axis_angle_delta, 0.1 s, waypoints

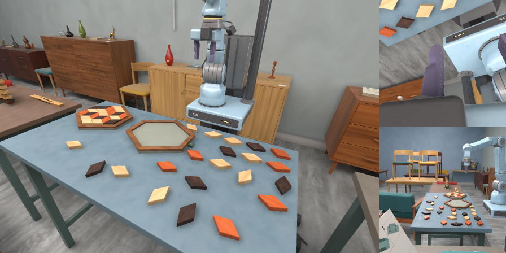R 408 108 364, 0 0 -100, -22 -98 0, 54. Base. Camera 1046 361 469, -78 -40 -49, -47 88 2

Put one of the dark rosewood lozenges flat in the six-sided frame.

position: -1.9 7.5 -8.3; rotation: 0.02 -0.01 -1.00 17.6
